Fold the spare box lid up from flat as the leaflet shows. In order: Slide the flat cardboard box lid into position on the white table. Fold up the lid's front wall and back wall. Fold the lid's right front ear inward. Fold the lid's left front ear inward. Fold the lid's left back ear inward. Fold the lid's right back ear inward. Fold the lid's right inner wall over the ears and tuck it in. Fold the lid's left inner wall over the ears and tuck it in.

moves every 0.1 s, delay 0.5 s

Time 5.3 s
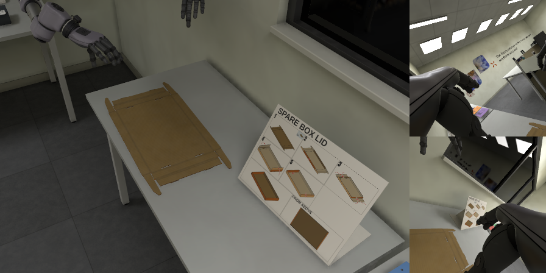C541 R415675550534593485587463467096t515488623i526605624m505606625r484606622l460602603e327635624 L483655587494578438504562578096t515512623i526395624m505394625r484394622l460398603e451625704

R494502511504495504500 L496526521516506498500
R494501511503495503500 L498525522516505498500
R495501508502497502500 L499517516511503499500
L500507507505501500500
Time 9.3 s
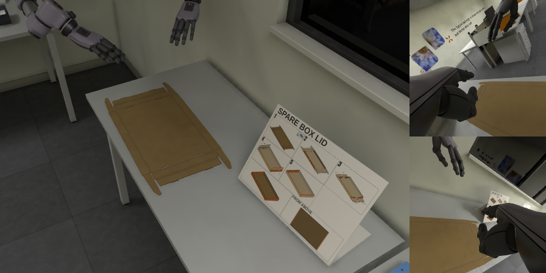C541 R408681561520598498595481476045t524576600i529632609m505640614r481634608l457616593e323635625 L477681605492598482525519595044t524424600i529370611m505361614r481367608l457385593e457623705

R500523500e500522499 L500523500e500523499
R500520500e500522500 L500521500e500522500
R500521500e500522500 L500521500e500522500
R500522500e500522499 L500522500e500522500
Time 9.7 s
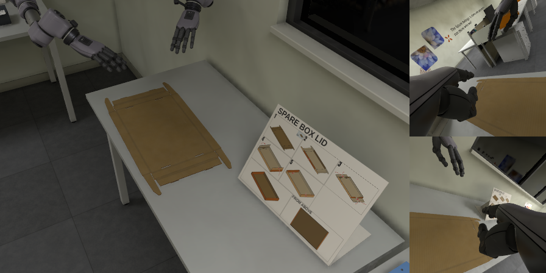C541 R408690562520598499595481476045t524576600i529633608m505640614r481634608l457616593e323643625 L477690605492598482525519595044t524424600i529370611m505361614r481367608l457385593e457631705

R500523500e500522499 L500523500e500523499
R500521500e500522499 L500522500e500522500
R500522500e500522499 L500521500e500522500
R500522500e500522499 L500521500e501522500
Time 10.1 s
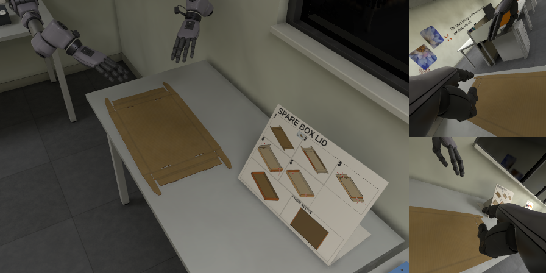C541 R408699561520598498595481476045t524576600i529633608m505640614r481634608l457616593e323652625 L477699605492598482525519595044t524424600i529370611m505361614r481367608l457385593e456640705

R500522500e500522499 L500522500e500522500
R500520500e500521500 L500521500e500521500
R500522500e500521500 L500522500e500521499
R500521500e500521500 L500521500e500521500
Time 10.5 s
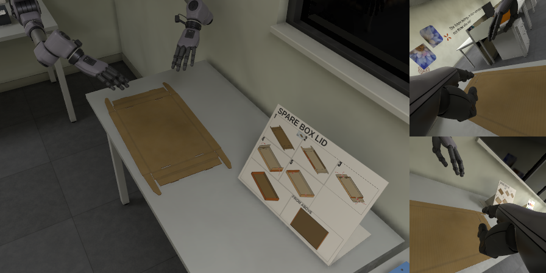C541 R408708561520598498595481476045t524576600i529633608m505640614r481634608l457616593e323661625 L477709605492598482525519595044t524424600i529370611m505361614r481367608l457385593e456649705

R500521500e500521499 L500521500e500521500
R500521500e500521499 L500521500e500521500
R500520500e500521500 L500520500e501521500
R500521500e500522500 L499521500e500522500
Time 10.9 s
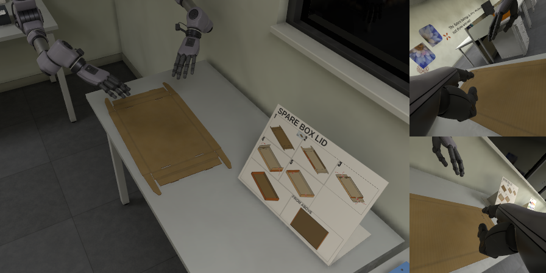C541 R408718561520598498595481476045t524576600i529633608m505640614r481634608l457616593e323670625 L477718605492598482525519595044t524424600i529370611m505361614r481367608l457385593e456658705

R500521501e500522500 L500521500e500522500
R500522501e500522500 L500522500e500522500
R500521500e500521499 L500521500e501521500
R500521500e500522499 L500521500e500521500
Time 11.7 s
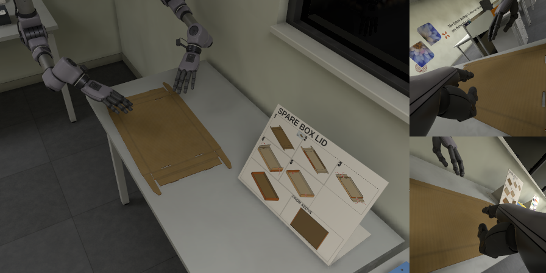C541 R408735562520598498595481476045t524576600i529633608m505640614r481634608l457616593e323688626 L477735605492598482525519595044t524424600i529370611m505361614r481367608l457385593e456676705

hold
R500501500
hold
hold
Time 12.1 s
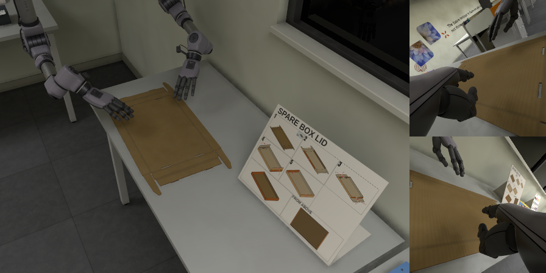C541 R408743562520598499595481476045t524576600i529633608m505640614r481634608l457616593e323697626 L477743605492598482525519595044t524424600i529370610m505361614r481367608l457385593e457685705

hold
R500512500501500506500 L500511500505501497500
R500523500501500511500 L501522500510501495500
R501525499501500513500 L501525499511500495500
R501519499501499511500 L500520499510500495500
R501515500501499511500 L499515500510500495500
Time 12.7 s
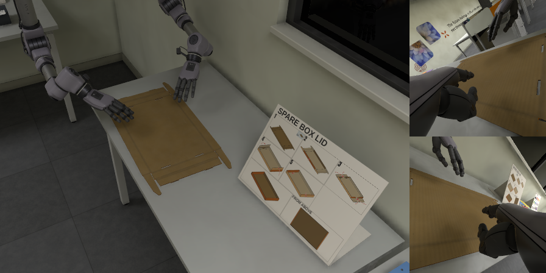C541 R408744562520598498595481476045t524576600i529633608m505640614r481634608l457616593e323700626 L477745605492598482525519595044t524424600i529370610m505361614r481367608l457385593e457687705

R500512500501500510500 L499511499509500496500
R501509500 L500508499505500497500
R500508500500500502500 L500507500
Rm500496503 L499507502m500502502
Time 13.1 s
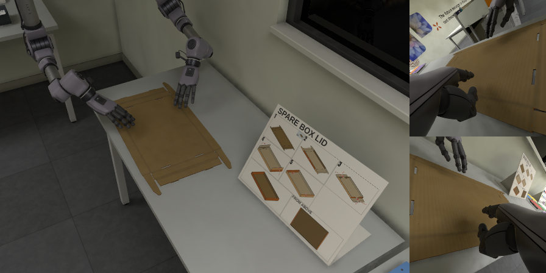C541 R408751561508600499597492476045t524576600i529633608m505640614r481634608l457616593e327700624 L477751605496600493526508596044t524424600i529370610m505361614r481367608l457385593e456690701

Rm500494505 Li501494494m500505504
Rm500490508 L500505501m500508506
Rm500488509 Li501494494m500510508
R497506502m500487509 L498505502i501496496m500510508
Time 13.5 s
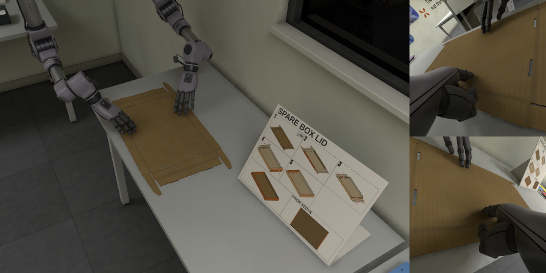C541 R408756561496600501597504476046t524576600i529633608m505641613r481634608l457616593e332700623 L477756605502600504526496596044t524424600i529370610m505360613r481367608l457385593e454691697

R489506508m500486509 L490506509i500498498m500511508
R479507516 L481507517i500499500m500512509
R469507524 L471507525m500513508
R464507528m500486508 L465507531i500501501m500514509
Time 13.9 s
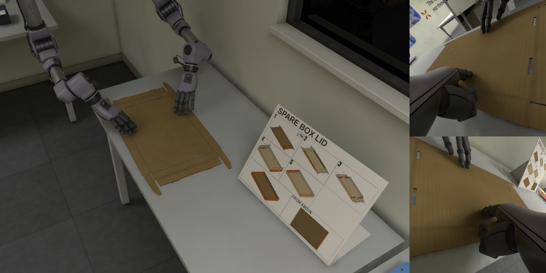C541 R408756561498600499597502476046t524576600i529633608m505641613r481634608l457616593e331700623 L477757605502600502526498596046t524424600i529367608m505358612r481367608l457385593e454692697

R461507531m500487508 L462507534m500512507
R458506532 L459507536m500512507
R455506534m500486508 L456507538m500512507
R453506536 L454507539m500514508
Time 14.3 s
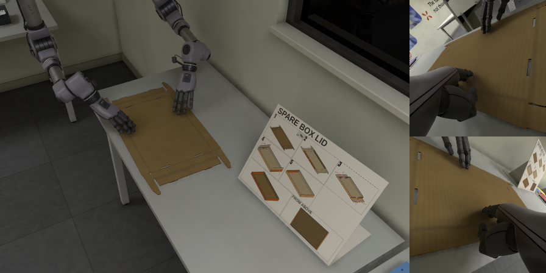C541 R406756563498600499597501476045t524576600i529633608m505640614r481634608l457616593e328700626 L475756606503600501526499597046t524424600i529366608m505359613r481367608l457385593e452691700

R453506536m500485509 L454506539m500516510
R454506535 L455506538
R456506534 L457506537m500514509
R457506533m500486509 L458506536m500513509
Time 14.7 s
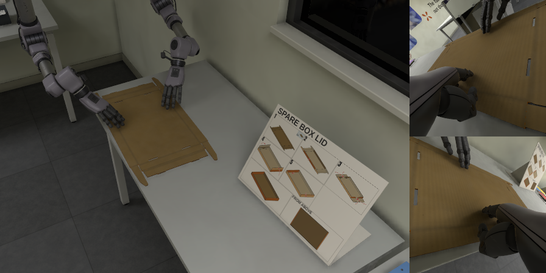C541 R392756573498600499597501476046t524576600i529633608m505640613r481634608l457616593e315698636 L461757617503600501525499597046t524424600i529367608m505359613r481367608l457385593e445689713

R459505532m500487509 L460506535m500512509
R461505530m500488509 L463506533m500511509
R467505525m500487509 L468506529m500512509
R474505521m500485510 L474506524m500515510
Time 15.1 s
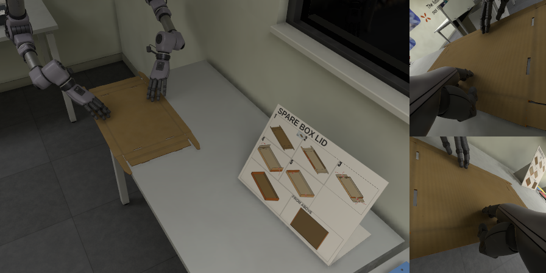C541 R375756586498600499597501476046t524576600i529633608m505640613r481634608l457616593e297691645 L443757630503600501525499597046t524424600i529367608m505359612r481367608l457385593e433683726

R483505515m500484510 L483506516m500517511
R491505508
L496506506m500517511
Rm500483510
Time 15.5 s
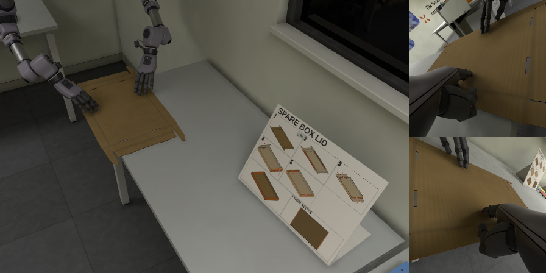C541 R360756597498600499597502476046t524576600i529633608m505642612r481634608l457616593e282680651 L428757642503600501525499597047t524424600i529367608m505357612r481367608l457385593e420676735

R495503504 L497503506
R495489504 L497490506
R494476506502500503500m500483510 L496477506504501501500
R491481511501501496500m500491505 L497482510498499503500m500511506
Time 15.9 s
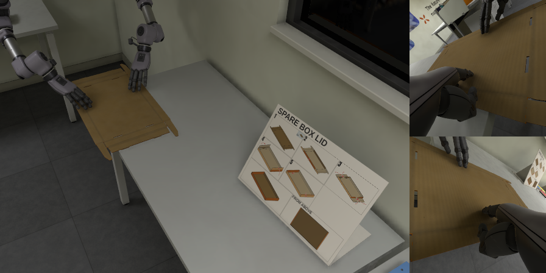C541 R354756602498600499597502476046t524576600i529633608m505641613r481634608l457616593e276675653 L422757647503600500525499597047t524424600i529367608m505358612r481367608l457385593e414672739

R488497516500503489500m500508496 L499496513491498505500m500494496
R482508519499504486500m500513492 L500507519488497506500m500489493
R480512518499505486500m500512493 L501511521487496506500m500489493
R480515515498504486500m500506496 L502514521486496506500m500494496
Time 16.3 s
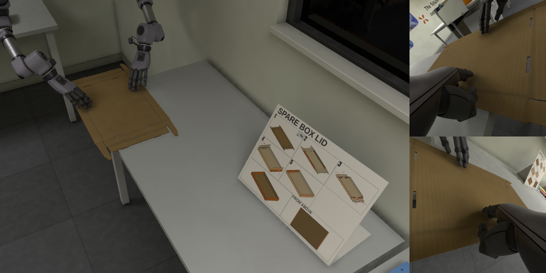C541 R353755602497600500597503476043t524576600i529633608m505634617r481634608l457616593e275674653 L422755648502600502526498597044t524424600i529367608m505363617r481367608l457385593e415671739

R480516515497503485500m500503498 L502516521486497505500m500497498
R479518515497502485500 L501518523486498505500
R479520514497501485500 L500520523486499505500
R481522510497501485500 L500522521485499505500
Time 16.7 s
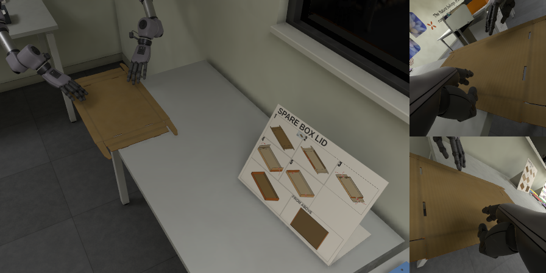C541 R349751608509600500596491474042t524576600i529633608m505633618r481634608l457616593e270666657 L420751652496600492524509597042t524424600i529367608m505367618r481367608l457385593e415664745

R486522507497501486500 L500522516486499504500
R494522504497501487500 L500522508487500504500
R502519502498500489500 L498520499490501504500
R507512501499497492500 L495513494493503503500
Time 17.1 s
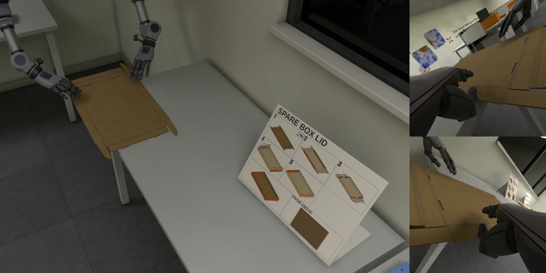C541 R342756614530595498591470470045t524576600i529633608m505639614r481634608l457616593e275663667 L420757660487595472519530594045t524424600i529367608m505361614r481367608l457385593e406663744

R510505502500494496500 L492505493497506502500
R513501505501489499500 L489501492499511501500
R515500506501486500500 L489499490500514501500
R511499502500490500500 L493499492500510500500
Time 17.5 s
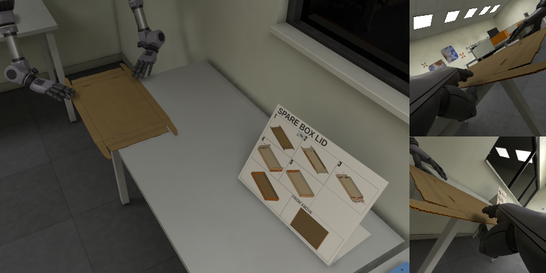C541 R336765617550586493582450471045t524576600i529633608m505640614r481634608l457616593e280670665 L420765666481586453515550585045t524424600i529367608m505361614r481367608l457385593e406670738

hold
hold
hold
R499498499500492506500 L502497500505508497500
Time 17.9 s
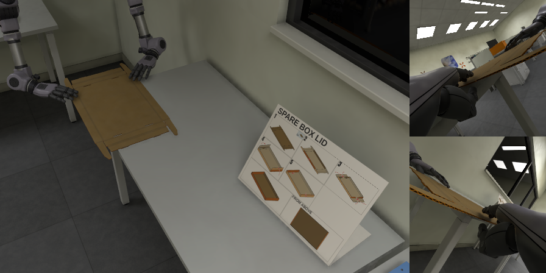C541 R341768619557582498580444478045t524576600i529633608m505640614r481634608l457616593e284676661 L416768663474582449521557580045t524424600i529367608m505361614r481366608l457385593e408676733

R499494497499484511500 L503494500510515493500
R499491496497480514500 L504492500511519491500
R499491496497480514500 L504491500511519490500
R500491496496481514500t500499503 L504491499510519489500t500501502
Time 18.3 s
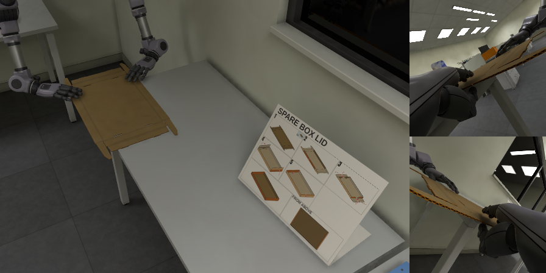C541 R343768620557582503581444485045t524576600i529633608m505640614r481634608l457616593e284677659 L414768662470582451528557578045t524424600i529367608m505361614r481367608l457385593e409677732

R501490495495482514500t500500503m500498501r500499500 L503490497510518489500t499501504m500503502
R502489496494483514500t500503501m500496503 L502489496510517488500t499499502m500506504r500502501
R502488496493484515500t500506499m500493505r500498501 L502489496509516487500t499496500i500498498m500508505r500503502
R503489497492486515500t500509496m500491507r500498501 L500489496509514486500i500499499m500511507r500503502
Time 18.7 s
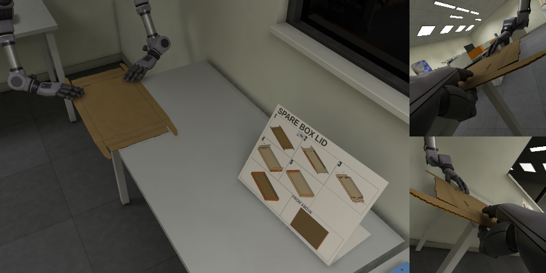C541 R343766619548587509588452498045t524576601i529633608m505640614r481634608l457616593e278675656 L415767662470588463542547578045t524424600i529367608m505360614r481366608l457385593e414675735

R505489499492489515500t501513490m500488508 L498489495509512485500t501489493i500499499m500513509r500502502
R506490501492493514500t501515487m500485510r500499501 L497491495508507485500
R506491503493497513500 L495492496507503487500
R507492505493498512500t503516486m500496504r500502500 L493493497507502488500t502484488i500499499m500502503r500497498
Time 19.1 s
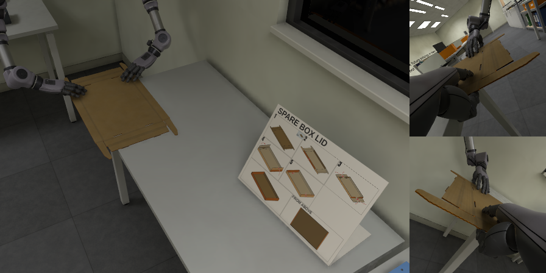C541 R342762618523597512592474528052t523570609i529633608m505642612r481634608l457616593e272673650 L417762662479597485570526567053t522430608i529367608m505358612r481366608l457385593e422673738

R508492504494498511500m500496504 L493493495507502489500m500502503r500498498
R513492497495498510500t502517485 L495493486507501491500t501482486m500503504
R519492488497499508500m500496504 L499492476506500492500t500481486
R525492480498500507500t501518485 L502492467505500493500m500504504
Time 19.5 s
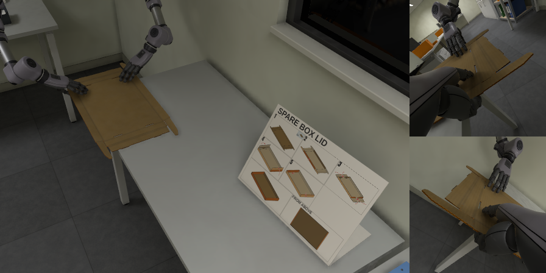C541 R343758616505600502590495543056t521566614i529633608m505641612r481632609l457616593e271672648 L418758661496600497581505558058t521436615i529368609m505359612r481369610l457385593e425672739

R527492477498500506500m500499501 L504492464505501494500m500502502
R526492479498500506500 L504493467
R522494483 L503494472503500497500t507482486m500496495
R514498491502501499500 L500498483500499502500t510481486m500494493
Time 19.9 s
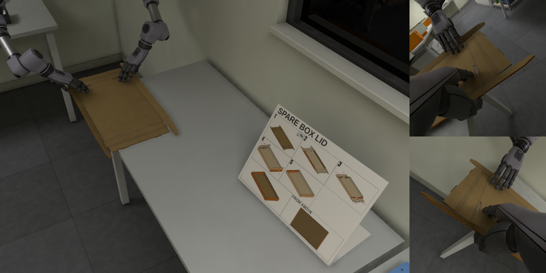C541 R344755616494600494590508543057t521564615i529633608m505639614r481634609l457616593e272672651 L417755659508600502581493558059t520439617i529369610m505360614r481367608l457385593e422672739

R507502498506501494500 L498502492498499508500t511480485
R502505503507502491500t508520484m500504496 L497505499496498511500t508478485
R502505503507502491500t510520484m500506494 L497505500495497511500t504478484m500501501
R503503503504502494500t511519484m500503497 L496503499t500478485m500502503
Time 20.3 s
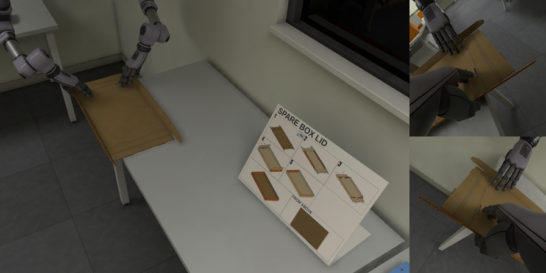C541 R352752606488599491590515542058t518562616i529633608m505637617r481634609l457616593e280681648 L421752647514599505580486558058t516440618i529369610m505364618r481367608l457385593e420680730

Rt509519484m500500501 Lt497477484
Rt505516487m500496504 Lt495482487i500496497m500503504
R504499502t501516487m500494505 Lt497482487i500498498m500505505
R503499502501501499500t499513490m500495504 L497499499500500501500t501487491
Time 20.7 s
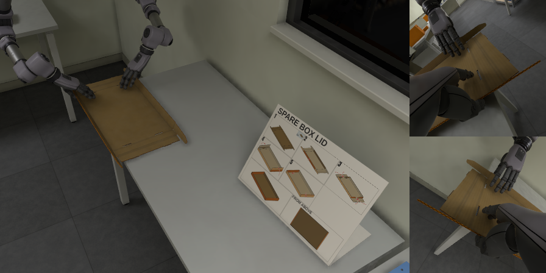C541 R355753603494600496591506541058t517562616i529633608m505637616r481634609l457616593e281683643 L422753643506600503580493559064t524443619i529369610m505358611r481367608l457385593e423683727

R499496500504502495500t500505497m500499501l500501500 L501496501497500506500t503496497i500502501m500502501l500499500
R495493498507502490500t502500500m500501499 L506494503494500511500t504501501i500502502m500501500
R493493497507503489500t502498500 L509494505493499511500t504502501m500500499
R492495497506503490500l500499501 L510495505494499510500t502503502l500501501
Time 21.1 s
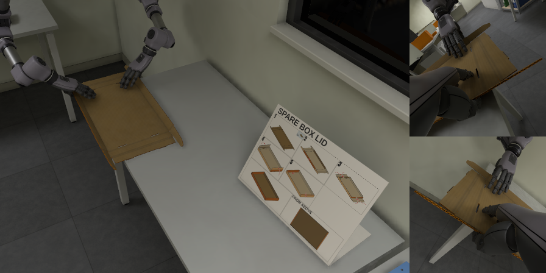C541 R355754604500600500592500540057t526565614i529633608m505642612r481634609l457616593e279682642 L422754643500600500579500561059t517437616i529368609m505357612r481367608l457385593e425682728

R493497498504502493500t500497501l500500501 L507496503496499507500
R496498498502501495500t497488505i499492506m500490506r501492505l501496504 L505498501497500505500t499511504i499507506m500510507r501508505l501505504
Rt495482507i499488509m500484509r501489507l501495504 L502500499t498515505i499511508m500516509r501512508l501505505
Rt494482506r501490506l501495504 Ll501503503
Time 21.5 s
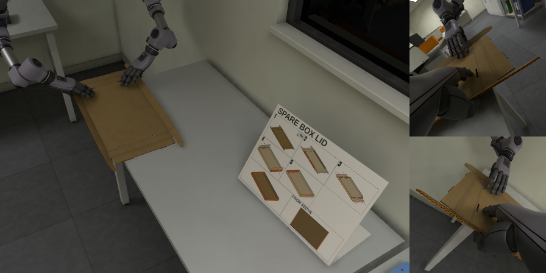C541 R354752603508600505592491538056t525566613i529633608m505641613r481634609l457616593e276681640 L423752644492600495579509561058t516436615i529368608m505358612r481367608l457385593e429681730

R501501500t496488504 Lt499514503i499510506m500514505r501511506l500502502
Rt498496501i500498501m500497501r500497502l501498502 Lt499516503i499512507m500516505r501512505l501504503
Rt498494501i499492504m500489503r501491504l501496503 Lt499519503i499513506m500517504r501513505l501506504
Rt497489502i499487506m500484504r501489504l501496503 Lt499518502i499511505m500513502r501510503l501507504
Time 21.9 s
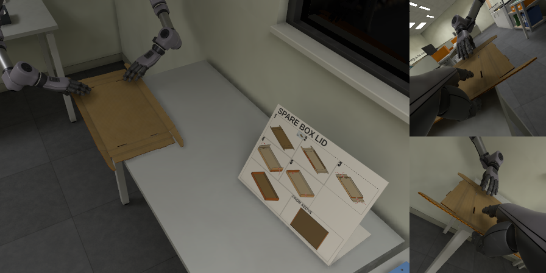C541 R352750603520597511591478535060t525560615i529631610m505640614r481632610l458614594e272678638 L425750645481597488576523561061t518441617i529370611m505360613r481369609l458387595e433679731

Rt497485502i499486506m500483503r501486504l501494504 Lt499515501i499507503m500509501r501508502l501505503
Rt497484502i499489504m500487502r501489502l501494504 Lt500513500m500506500r501506501l501504502
Rt498485501i499493503m500491501r501491501l501494504 Lt500512500i500503501m500505500r500504500
Rt499486500i499495501m500494500r501494500l501495503 Li500502500m500504500r500503500l501502502
